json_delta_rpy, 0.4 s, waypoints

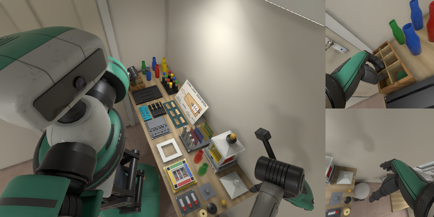R 577 -132 384, 0 0 -100, 100 0 0, 96, tips 15 -12 123, 21 106 124, 4 106 125, -13 107 122, -28 104 102. L 3 680 68, -7 13 -99, 42 -90 -15, 14, tips 15 -32 124, 23 -61 126, 6 -61 126, -10 -41 62, -22 -40 57. Base. Camera 254 -248 894, -1 62 -78, 100 3 1

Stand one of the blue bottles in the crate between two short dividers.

{"right": {"position": {"x": 0.2, "y": 0.0, "z": -0.1}}, "left": {"position": {"x": 36.7, "y": 30.0, "z": 61.9}, "rotation": {"roll": -2.7, "pitch": -0.8, "yaw": -5.1}, "grip": 0.25, "thumb": {"thumb_x": -0.2, "thumb_y": 7.6, "thumb_z": 0.1}, "index": {"index_x": 0.0, "index_y": -8.3, "index_z": -0.3}, "middle": {"middle_x": 0.1, "middle_y": -7.6, "middle_z": -0.1}, "ring": {"ring_x": -0.1, "ring_y": 0.2, "ring_z": 3.6}, "little": {"little_x": 0.2, "little_y": 0.5, "little_z": 2.7}}}
